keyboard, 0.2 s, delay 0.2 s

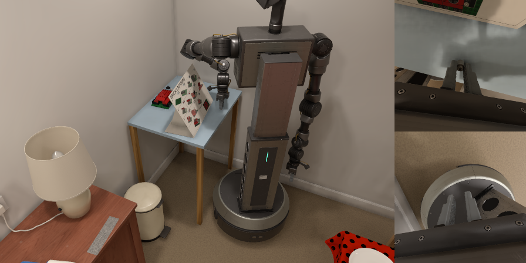R 629 1591 1443, 1 99 -16, -38 -15 -91, 20. L 161 1218 1752, 0 100 0, 35 0 94, 14. Base. Camera 2042, 0 63 77, 100 0 0

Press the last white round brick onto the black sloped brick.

L> r33 w2 x7
